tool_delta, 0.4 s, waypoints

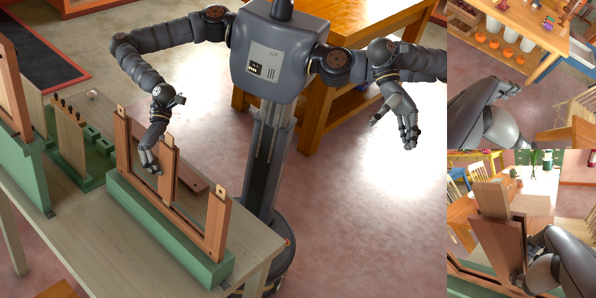R -83 935 987, 43 77 -47, -72 -3 -70, 19, tips 16 28 125, 20 62 126, 4 63 125, -12 58 122, -27 59 109. L 489 679 903, -39 54 -74, -92 -31 25, 96, tips 15 12 123, 21 -106 124, 4 -106 125, -13 -107 122, -28 -104 102. Base. Camera 1194, 6 65 76, 100 -10 0

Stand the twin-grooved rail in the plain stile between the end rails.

R496501500503501499484t502537484i499478491m500492497r501493497l500499500 L500500501 B500500500
